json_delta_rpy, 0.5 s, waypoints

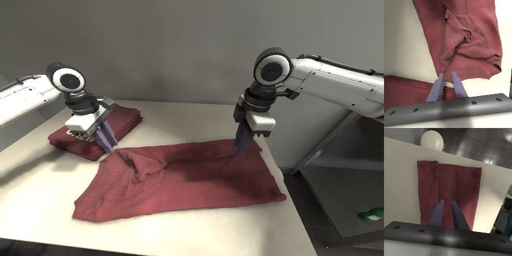R 431 -160 121, 0 0 -100, -100 0 0, 26. L 469 306 84, 0 0 -100, -100 3 0, 26. Base. Head 0 42. Camera 153 0 461, 74 0 -67, 0 -100 0

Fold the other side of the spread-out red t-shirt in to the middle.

{"right": {"position": {"x": -0.2, "y": 0.0, "z": 0.1}}, "left": {"position": {"x": -45.1, "y": -80.9, "z": 14.8}, "rotation": {"roll": 0.0, "pitch": 0.2, "yaw": -2.1}, "grip": 0.24}, "base": {"forward": 0.1, "left": 0.0, "turn_left": 0.0}}
